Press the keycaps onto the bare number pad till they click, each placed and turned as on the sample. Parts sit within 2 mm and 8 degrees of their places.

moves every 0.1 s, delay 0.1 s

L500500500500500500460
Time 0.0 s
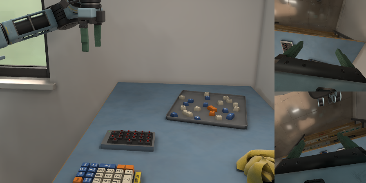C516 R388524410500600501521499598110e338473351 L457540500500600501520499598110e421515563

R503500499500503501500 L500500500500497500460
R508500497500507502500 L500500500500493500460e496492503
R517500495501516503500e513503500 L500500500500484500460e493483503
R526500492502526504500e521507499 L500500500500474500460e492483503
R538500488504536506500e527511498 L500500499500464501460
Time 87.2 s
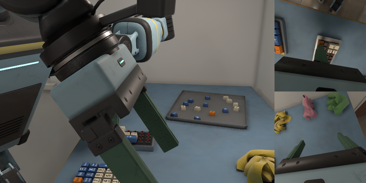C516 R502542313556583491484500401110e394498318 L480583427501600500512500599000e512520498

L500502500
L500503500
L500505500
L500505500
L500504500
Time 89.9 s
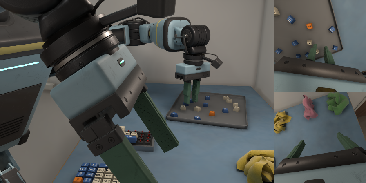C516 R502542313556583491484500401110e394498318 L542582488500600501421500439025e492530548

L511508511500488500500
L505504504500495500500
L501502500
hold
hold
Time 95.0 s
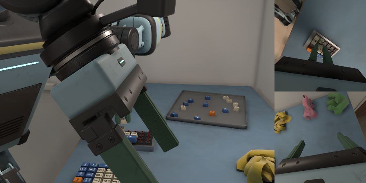C516 R502542313556583491484500401110e394498318 L483580436501600501598499520017e510520511

L486505488500524500500
L493504493500514500500
L497503497
L499501499500501501500
hold
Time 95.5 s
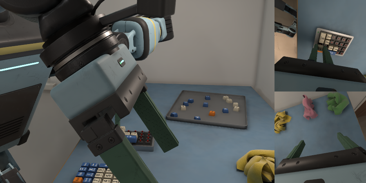C516 R502542313556583491484500401110e394498318 L478582432501600500599499489017e511521502

L500500500500500500500
hold
hold
L501501501
L501502501
L500503501
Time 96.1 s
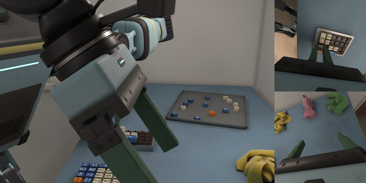C516 R502542313556583491484500401110e394498318 L478582432500600500599500488017e511521502

L500504500
L501506500500500499500
L501507500
L500506500
L499504500
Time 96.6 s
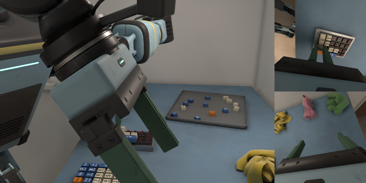C516 R502542313556583491484500401110e394498318 L478585432501600500599499489017e512522502

L500503500
L500502500
L500502500
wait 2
L500501500500500501515
L500501500500500501505
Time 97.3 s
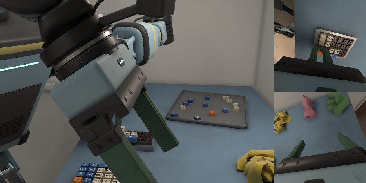C516 R502542313556583491484500401110e394498318 L478586432501600500599499488018e512523501

L500501500500500500500
hold
L500500500
hold
L500498500
L500495500
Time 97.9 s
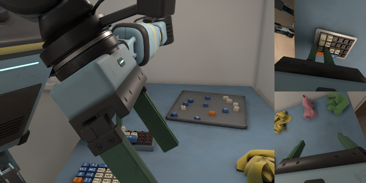C516 R502542313556583491484500401110e394498318 L478587432501600500599499488023e512523501

L500493500
L500493500
L500494500
hold
hold
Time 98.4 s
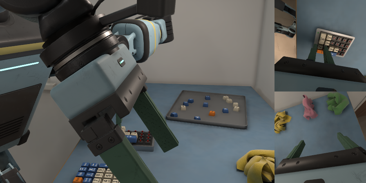C516 R502542313556583491484500401110e394498318 L478584432501600500599499488023e512522502

hold
L500500500500500500477
hold
hold
hold
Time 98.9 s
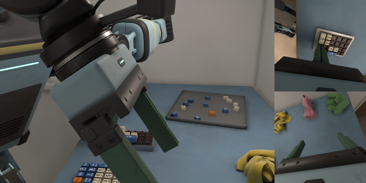C516 R502542313556583491484500401110e394498318 L478583432501600500599499488000e512522502

L500501500
L500502500e499496499
L500503500e500499500
L500504500e500501499
L500505500
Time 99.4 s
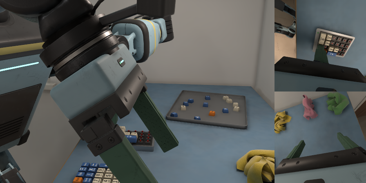C516 R502542313556583491484500401110e394498318 L478584432501600500599499488000e512521502

L500504500
L500504500
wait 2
L500501501
L502497502500499500500
L507489505500494500500
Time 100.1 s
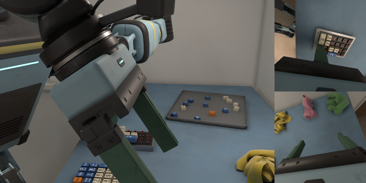C516 R502542313556583491484500401110e394498318 L478585432501600500599499488000e512522502

L514483510500488500525
L526484518500480500500
L536489524500472500500
L544495530500466500500e489505544
L549499534500461500500e486507546
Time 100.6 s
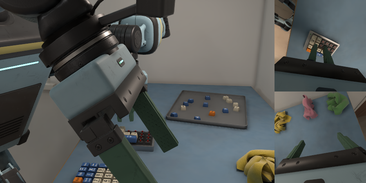C516 R502542313556583491484500401110e394498318 L489578439501600500598499518025e509521514

L552500536500459500500e484506541
L552500535500459500500
L552499534500459500500
L552500535500459500500
L553500536500459500500
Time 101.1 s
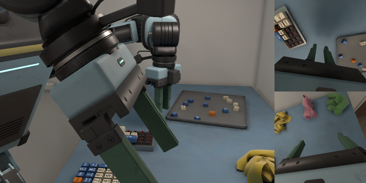C516 R502542313556583491484500401110e394499318 L516578458500600500560500580025e501525535

L552500535501460500500e494502510
L553500535501459500500e496499506
L553500534500459499500
L553501535500459499500
L553502535501459499500
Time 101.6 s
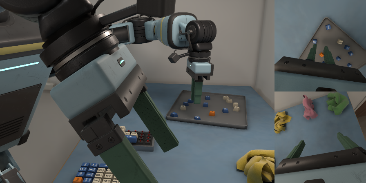C516 R502542313556583491484500401110e394498318 L544578478500600500487500599025e498527540

L553504534501459499500
L552507533500460499500
L549510531500463499500e513498477
L545512528501466500500
L537512522501472499500
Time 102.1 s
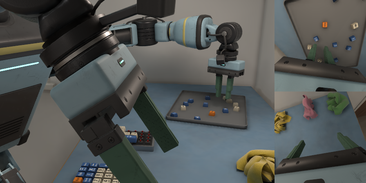C516 R502542313556583491484500401110e394498318 L571581497500600500423499563025e503528533

L527512516501480499500
L517508509500488499500
L508505502500495499500
L503502499
hold
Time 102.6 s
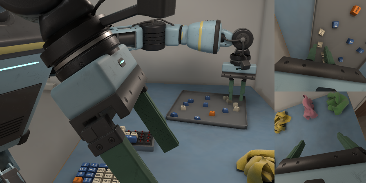C516 R502542313556583491484500401110e394498318 L584586505500600501406499534025e508530521

hold
hold
hold
L500501500
L500503499
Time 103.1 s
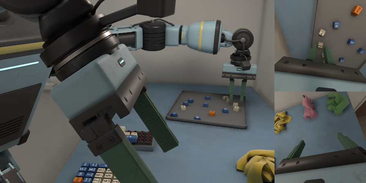C516 R502542313556583491484500401110e394498318 L584586505500600501406500534025e508530521

L500506499500501500500
L500508499
L500509500
L500508500
L500506500
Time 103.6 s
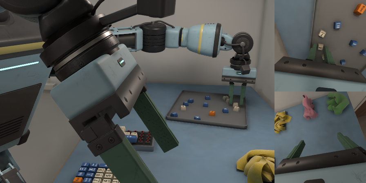C516 R502542313556583491484500401110e394498318 L584590505500600501406500535025e508531521

L500503500
hold
L500501500500500500489
hold
hold
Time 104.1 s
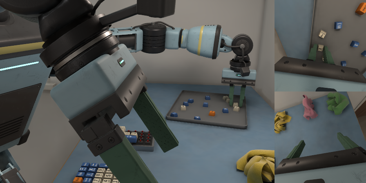C516 R502542313556583491484500401110e394498318 L584591505500600501406500535018e508532521

hold
hold
L500500500500500500494
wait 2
L500495500
L499489500
L497479498
L493473495
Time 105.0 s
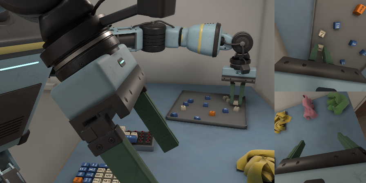C516 R502542313556583491484500401110e394498318 L584588505500600501406500535018e508531521

L484475489500499500500
L474482482
L465490475500498501500
L458496470500497501500
L452500466500496501500e488499521
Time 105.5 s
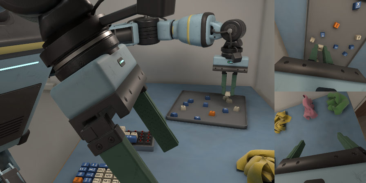C516 R502542313556583491484500401110e394498318 L571578495501600501405500533018e503526531

L449501464499496501500e490497516
L447500463499497501500
L446500462500497501500
L447500462500496501500
L447501462500496501500
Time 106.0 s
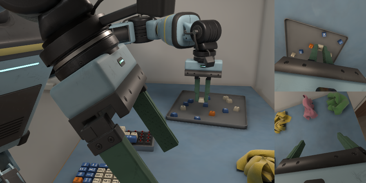C516 R502542313556583491484500401110e394499318 L544577476502600501404501527018e499526539

L447501462499496501500
L447500462499496501500e507491486
L447501462500496501500
L447501461500497501500
L447503461500497501500
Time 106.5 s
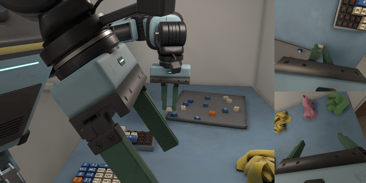C516 R502542313556583491484500401110e394498318 L516578455502600501402501519018e502523533

L448504462500496501500e514489463
L450505464500496501500e513489459
L453507466499497501500e510489456
L461508472499498501500e507492461
L471507479500498500500e506497469
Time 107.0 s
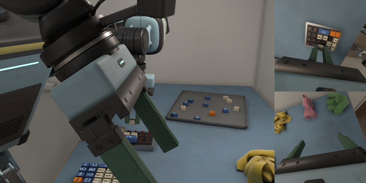C516 R502542313556583491484500401110e394498318 L489581436501600501401501514018e509518513

L483504487e504500481
L492503494e502500492
hold
hold
hold
hold
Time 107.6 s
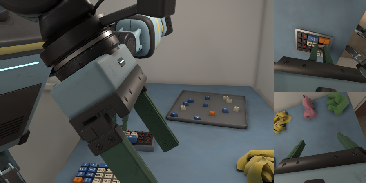C516 R502542313556583491484500401110e394498318 L483582431501600500401501512018e510517503

hold
L500501500
L500503500
L500504499
L500505499500499500500
L500505500
hold
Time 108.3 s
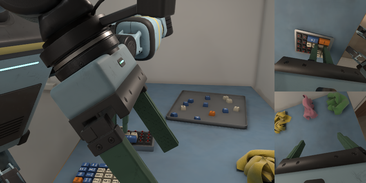C516 R502542313556583491484500401110e394498318 L483584431501600500401501511018e511517503

L500501500
hold
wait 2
L500500500500500500514
L500500500500500500505
hold
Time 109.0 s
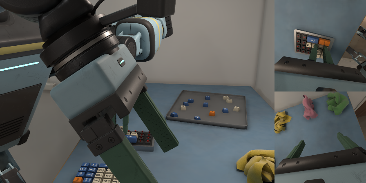C516 R502542313556583491484500401110e394498318 L483585431501600500401501511019e511518503

hold
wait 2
L500499500
L500497500
L500496500
hold
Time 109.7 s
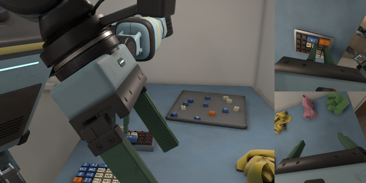C516 R502542313556583491484500401110e394498318 L483584431501600500401501511023e511518503

hold
hold
L500500500500500500477
hold
hold
hold
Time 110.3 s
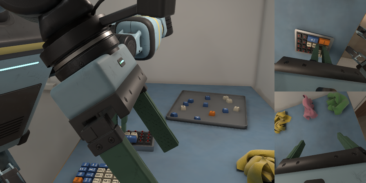C516 R502542313556583491484500401110e394498318 L483584431501600500401501511004e511517503

hold
L500501500
L500503500
L500505500
L500505500
L500504500
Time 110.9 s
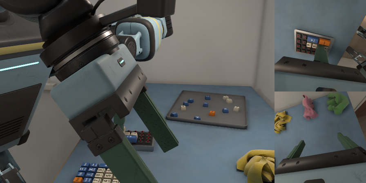C516 R502542313556583491484500401110e394498318 L483585431501600500401501511000e511518503

L500504500
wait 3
L500501501
L501496502
L506488509
L512482517500499500525
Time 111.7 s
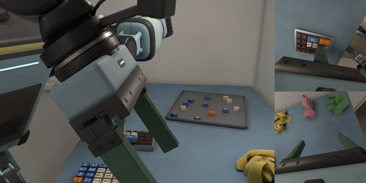C516 R502542313556583491484500401110e394498318 L483584432501600500401501511000e511518503

L521485528e492498540
L529490538500498500500e488505551
L535495546500497500500e483511557
L538499550500497500500e479517556
L540500552500497500500e475518553
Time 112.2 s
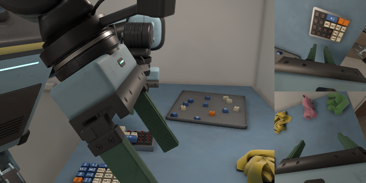C516 R502542313556583491484500401110e394498318 L497578451501600500400501508025e505519525

L540501552500497500500e473517547
L540501552
L541501552501498500500
L541503552501497500500
L541507552501497499500
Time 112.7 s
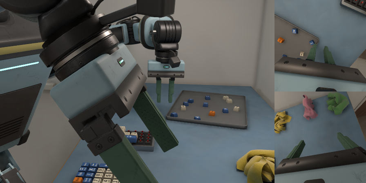C516 R502542313556583491484500401110e394498318 L519578479500600500400500503025e491529550

L539511550500497499500
L536513546500497499500
L530513538501498499500
L522512527501499500500
L513509515
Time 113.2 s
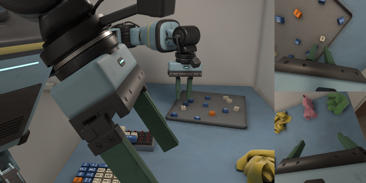C516 R502542313556583491484500401110e394498318 L537584503500600500400500498025e482535558

L506505506
L502502501500499499500
hold
L500500500
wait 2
L500501500
L500503500501499500500
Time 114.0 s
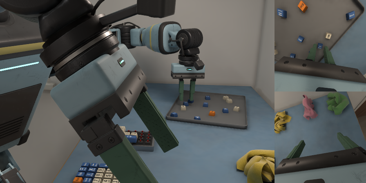C516 R502542313556583491484500401110e394498318 L539586506501600500400501497025e481535559

L500505501
L500507500500499500500
L500508500
L500508500500499500500
L500506500
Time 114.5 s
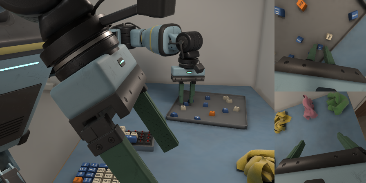C516 R502542313556583491484500401110e394498318 L539589506500600501400501496025e482535558

L500504500
hold
hold
L500500500500500500489
hold
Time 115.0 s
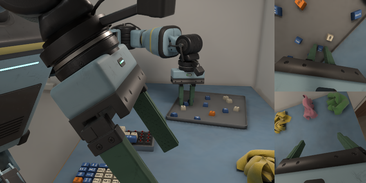C516 R502542313556583491484500401110e394498318 L539591506501600501400501495025e482536559

hold
L500500500500500500494
hold
hold
L500495500
L499489500
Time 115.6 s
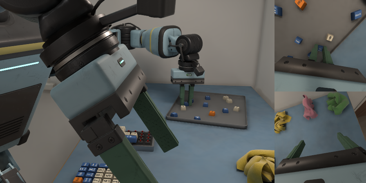C516 R502542313556583491484500401110e394498318 L539591506501600501400501495017e482536559

L498481498500499500500
L497475494500497500500
L493475484500493500500
L487481474500488501500
L481489463500482501500e512491489
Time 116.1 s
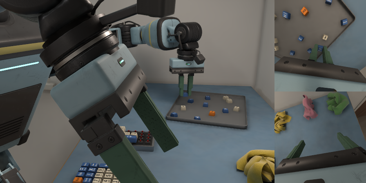C516 R502542313556583491484500401110e394498318 L537580502501600501401501487017e483534558

Re500498501 L476495454500477501500e515488485
L472499449500474500500
L471500447500473500500
L471500445500473501500
L472500445499472501500e524485466
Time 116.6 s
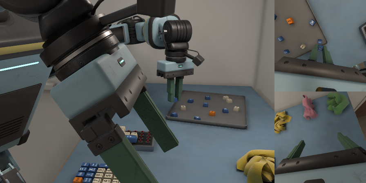C516 R502542313556583491484500401110e394498318 L525578479501600501414501450017e492529548

L471500445499472500500e524484460
L471500445500472500500e523483457
L471502445500472500500e522485451
L472504446499473500500e518486449
L474506449499474500500e514488449
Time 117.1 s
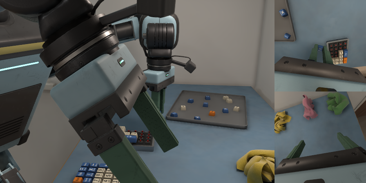C516 R502542313556583491484500401110e394498318 L508578446501600501454501411017e505520526

L476507454500476500500
L481507464500481500500
L486506474499487500500
L493504485499492500500
L498502493
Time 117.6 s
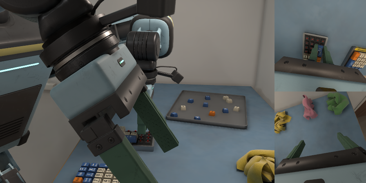C516 R502542313556583491484500401110e394498318 L497582426501600500486501401017e510516503

hold
hold
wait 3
L500501500
L499502500
L499503500
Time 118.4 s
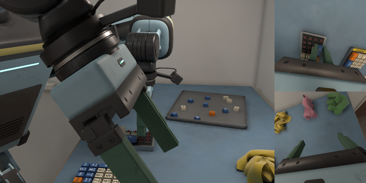C516 R502542313556583491484500401110e394498318 L497582425501600500488500401017e511517501

L500504500
L500506500
L500507500
L500506500
L500505500
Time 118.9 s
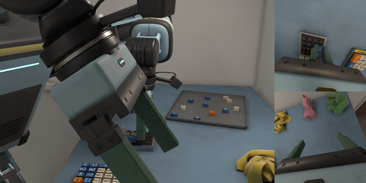C516 R502542313556583491484500401110e394498318 L497585425500600500488500401017e511518501

L500504500
hold
hold
hold
L500500500500499500515
L500500500500499500505
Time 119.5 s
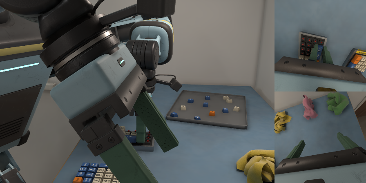C516 R502542313556583491484500401110e394498318 L497587425501600500488500401017e511519500

hold
hold
L500499500
L500496500
L500493500
L500492500
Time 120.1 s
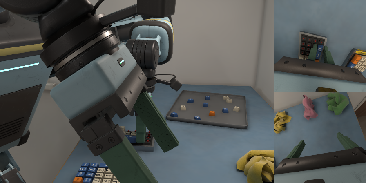C516 R502542313556583491484500401110e394498318 L497586425501600500489500401022e511518500

L500494500
L499497501
hold
L499500500
hold
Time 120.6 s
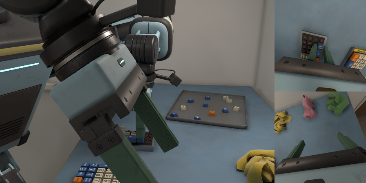C516 R502542313556583491484500401110e394498318 L496583425501600500489500401022e511517501

hold
hold
L500500500500500500478
hold
hold
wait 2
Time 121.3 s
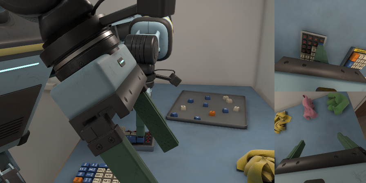C516 R502542313556583491484500401110e394498318 L496583425501600500489500401000e511517501

L500501500
L500503500
L500505500
L500505500
L500504500
hold
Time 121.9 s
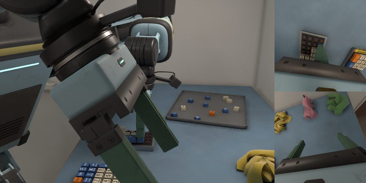C516 R502542313556583491484500401110e394498318 L496585425501600500489500401000e511518501

hold
L500500500
L501496502500501500500
L504489508500504500500e498494510
L509483516500507500523e496492519
L515484528500512500500e494496533
